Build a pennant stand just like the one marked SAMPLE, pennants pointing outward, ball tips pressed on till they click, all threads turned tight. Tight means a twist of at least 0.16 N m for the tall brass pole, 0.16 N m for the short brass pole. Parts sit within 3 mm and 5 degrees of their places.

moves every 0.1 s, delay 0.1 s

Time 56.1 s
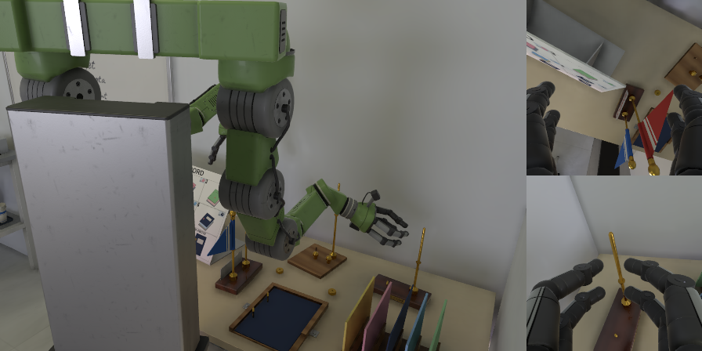C521 R601645522588545484473517405022t519481647i518519647m482519646r482481647e506618464 L477619591500600500599500483126t518574647i518426647m482426647r482574647e438571526

R509471502521517531500
R512477499520517531500
R516483496519517532500
R519487494518516533500
R521488492516515533500
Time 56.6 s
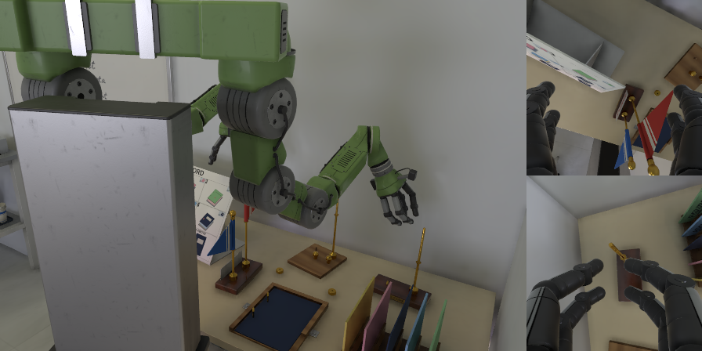C521 R605634524545589487437521425022t519481647i518519647m482519646r482481647e524605477 L477619591500600500599500483126t518574647i518426647m482426647r482574647e437571526

R522487491514514532500
R518488491511510525500
R512491493507507517500
R504495495503503509500
hold
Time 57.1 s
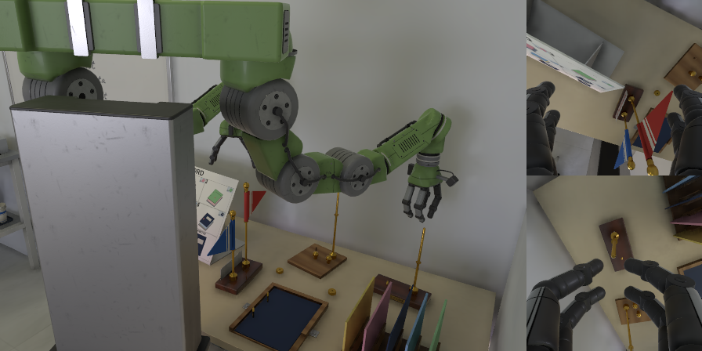C521 R613631521501600500420500440022t519481647i518519647m482519646r482481647e548584480 L477619591500600500599500483126t518574647i518426647m482426647r482574647e437571526

hold
hold
hold
hold
R498495500
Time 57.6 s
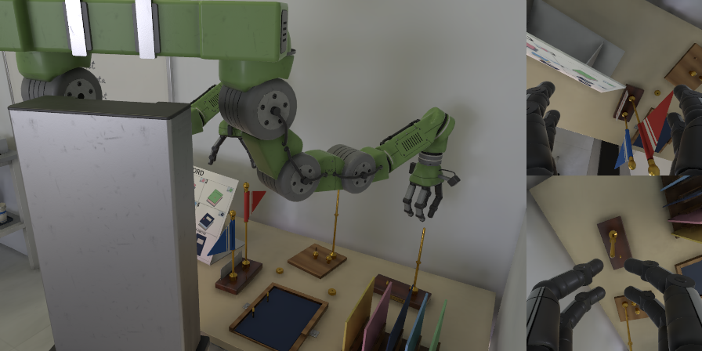C521 R613630521500600500420500440022t519481647i518519647m482519646r482481647e549583480 L477619591500600500599500483126t518574647i518426647m482426647r482574647e437571526

R497489502
R494481504
R493477506
R494479505
R496485503
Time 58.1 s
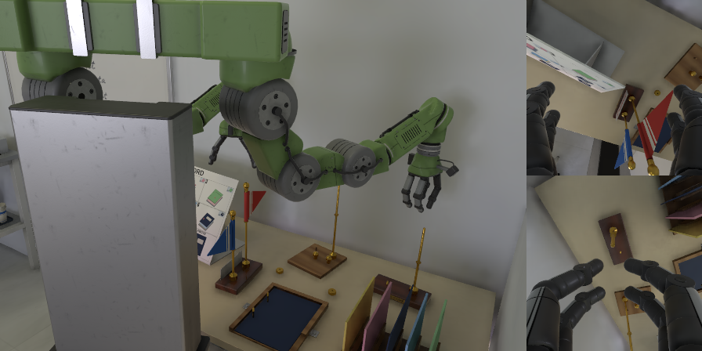C521 R612623523500600500420500440022t519481647i518519647m482519646r482481647e549579481 L477619591500600500599500483126t518574647i518426647m482426647r482574647e437571526

R497491501
hold
hold
hold
hold
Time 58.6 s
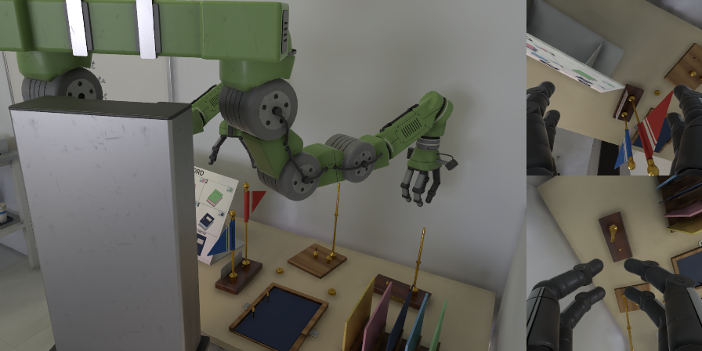C521 R611620524500600500420500440022t519481647i518519647m482519646r482481647e549577482 L477619591500600500599500483126t518574647i518426647m482426647r482574647e437571526

R498499499
R498497500
R497492501
R496485503
R494479505
R493477506
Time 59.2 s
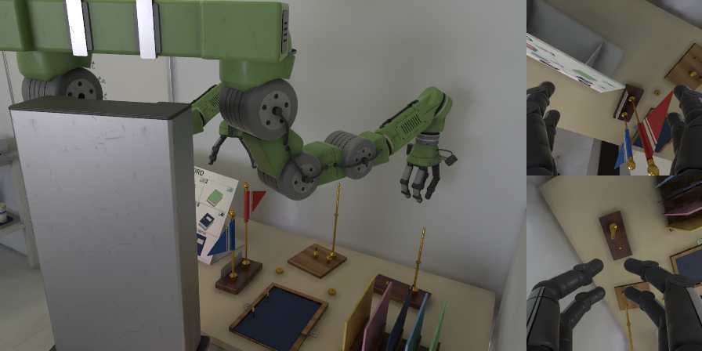C521 R610616525500600500420500440022t519481647i518519647m482519646r482481647e549575483 L477619591500600500599500483126t518574647i518426647m482426647r482574647e437571526

R494482504
R496488502
hold
hold
hold
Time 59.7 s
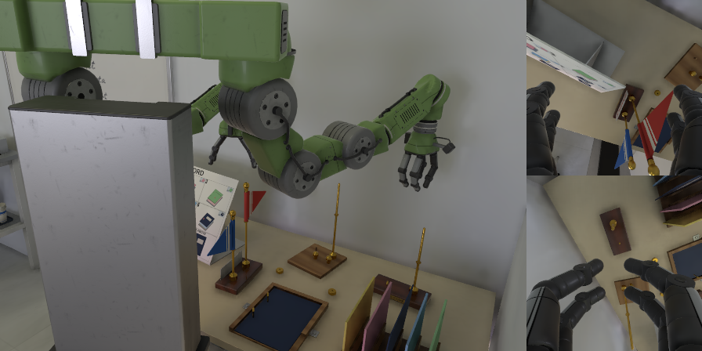C521 R609610527500600500420500440022t519481647i518519647m482519646r482481647e548570484 L477619591500600500599500483126t518574647i518426647m482426647r482574647e437571526

R500507497t500502499i500497499m500498499r500503499
R501517495t500505498i500492497m500493498r500508497
R503530492500501500500t500501500i500498500m500499500r500502500
R506538490t500503500i500495499m500495499r500505499
R506543489t500498501i500504501m500503501r500496501
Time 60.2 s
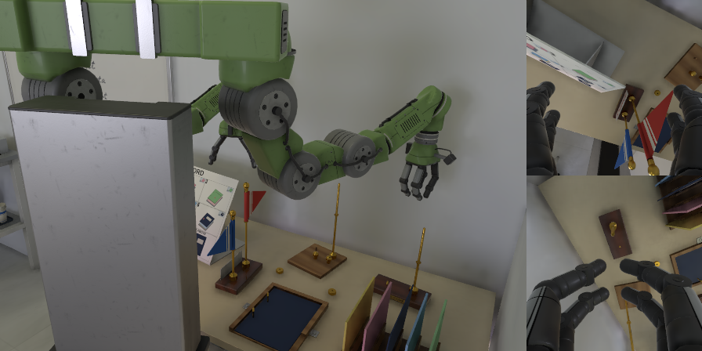C521 R610619525499600500420499441015t519484646i518515645m482516645r482485646e549574483 L477619591500600500599500483126t518574647i518426647m482426647r482574647e437571526

R505543490i500503501m500502501r500497501
R503539493i500504501r500496501
R501533495
R499522497
R498513498
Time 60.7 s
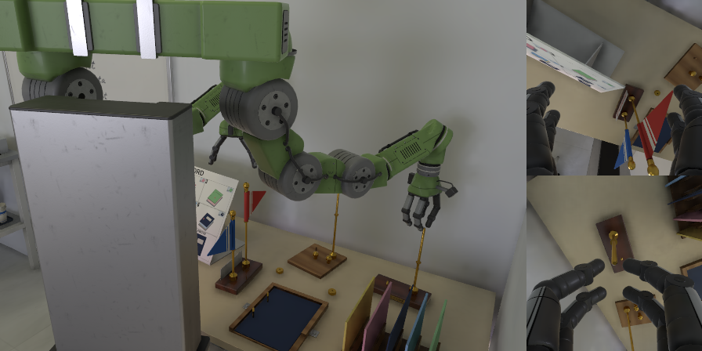C521 R613640522499600500419499441019t519482646i518517646m482517646r482482646e549586481 L477619591500600500599500483126t518574647i518426647m482426647r482574647e437571526

R499505499
R499501499
hold
hold
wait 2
R497498500
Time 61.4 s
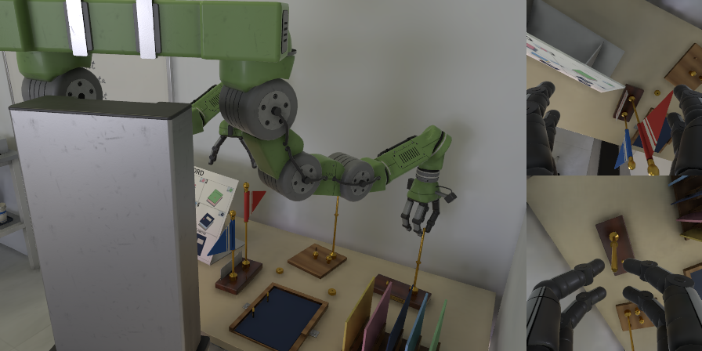C521 R613642522500600500419500441019t519482646i518518646m482518646r482482646e549587480 L477619591500600500599500483126t518574647i518426647m482426647r482574647e437571526

hold
hold
hold
R499499498t500502500i500498500m500498500r500502500
Rt500504500i500496500m500496500r500505500
R499499498t500504500i500496500m500496500
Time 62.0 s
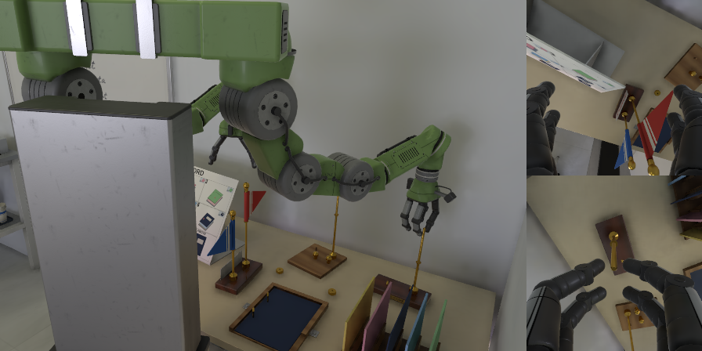C521 R613642522500600500420500441018t519483646i518517646m482517646r482483646e548588480 L477619591500600500599500483126t518574647i518426647m482426647r482574647e437571526

Rt500504500i500496500m500496500r500505500
Rt500504500i500496500m500496500r500505500
Rt500504500i500496500m500496500r500505500
Rt500504500i500496500m500496500r500505500
Rt500504500i500496500m500496500r500505500
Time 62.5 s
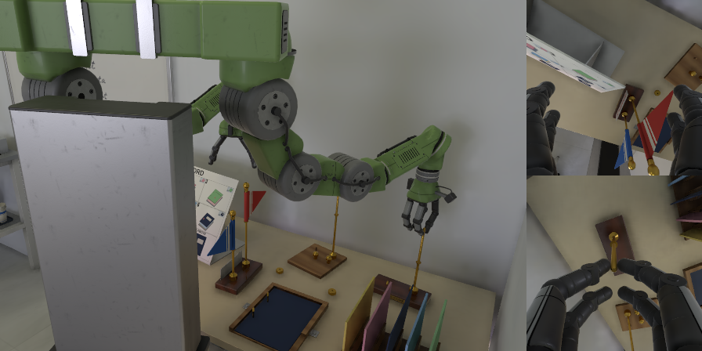C521 R613642522500600500419500441006t519489646i518511646m482511646r482490647e548588480 L477619591500600500599500483126t518574647i518426647m482426647r482574647e437571526

Rt500499500i500500501m500495500r500505500
Ri500501500m500495500
Rt500504498i500495498m500497498r500504498
Rt500510496i500486494m500489494r500511494
Rt500515494i500479490m500482490r500519489
Rt500516493i500478489m500480490r500520489
R498498499500501499500t500515493m500481490
R499498500500507499500
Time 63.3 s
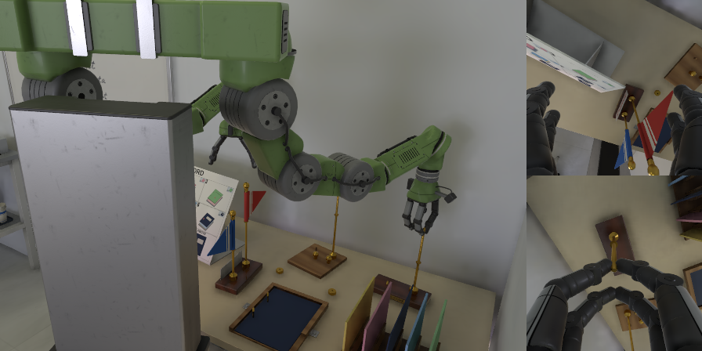C521 R613642522500600500420500441001t519492646i518509646m482506646r482496646e548588480 L477619591500600500599500483126t518574647i518426647m482426647r482574647e437571526

R500498501500516500500
R502498501501526500500
R503498501501533500500
R504498500500538500500t500510495i500485493m500488494r500513493
R505498500500540500500t500508497i500488495m500491496r500510496
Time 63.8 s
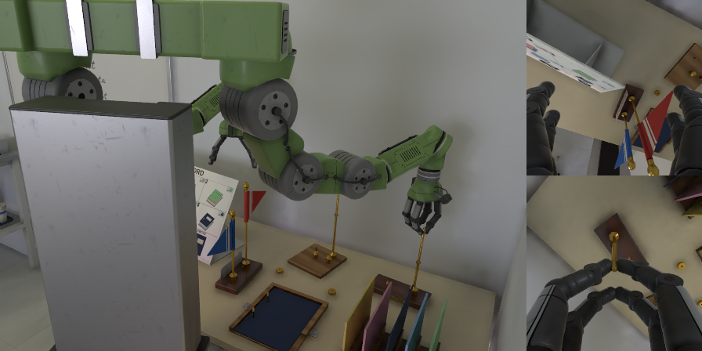C521 R615642523500600501404500471001t518492646i518509646m482506645r482496646e549586480 L477619591500600500599500483126t518574647i518426647m482426647r482574647e437571526

R505498499500541499500t500510496i500486494m500488495r500512494
R504498498500541499500t500511495i500485493m500487494r500513493
R504498497500541500500t501512494i500482491m500485492r500516491
R504498495501542500500t501514493i500481490m500483491r500518490
R504498494501542499500t501515492i500479489m500481489r500519489
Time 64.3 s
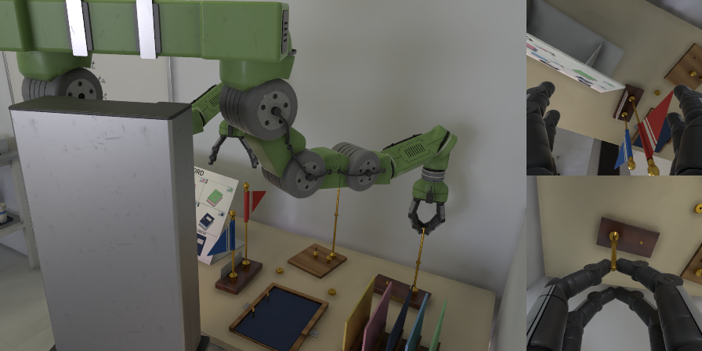C521 R618642522500600500409500542001t518491647i518509646m482506646r482496646e552581481 L477619591500600500599500483126t518574647i518426647m482426647r482574647e437571526

R503498494500541499500t501511495i500486493m500487494r500513493
R501498494500541500500t500512494i500483492m500485493r500515492
R501498493500542500500t500510495i499485493m500487494r500513493
R500498493500542500500t500509496i499488494m500489495r500511495
R499498493501541500500t501508497i499490496m500491496r500509496
